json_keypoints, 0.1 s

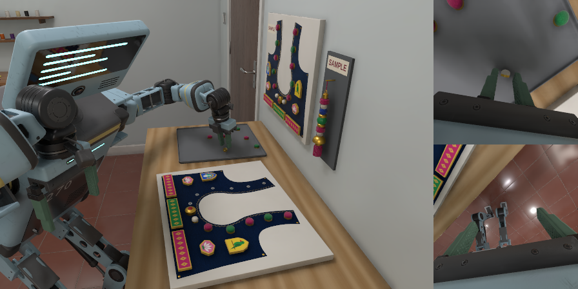R 357 -213 219, 0 0 -100, 0 -100 0, 110. L 424 514 41, 7 18 -98, 93 -37 0, 28. Base. Camera 811 -576 590, -33 84 -43, 93 36 -1
{"right": {"points": [357.4, -213.0, 338.7, 357.4, -148.1, 218.7, 357.4, -278.1, 218.8]}, "left": {"points": [415.1, 491.8, 158.2, 446.0, 504.9, 40.5, 401.4, 522.9, 40.6]}, "base": [0.0, 0.0, 0.000]}

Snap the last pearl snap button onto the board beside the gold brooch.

{"right": {"points": [357.6, -213.0, 338.5, 357.6, -148.1, 218.5, 357.6, -278.1, 218.6]}, "left": {"points": [423.0, 513.6, 162.8, 446.8, 508.3, 42.8, 402.2, 526.3, 42.8]}, "base": [-0.1, 0.0, 0.000]}
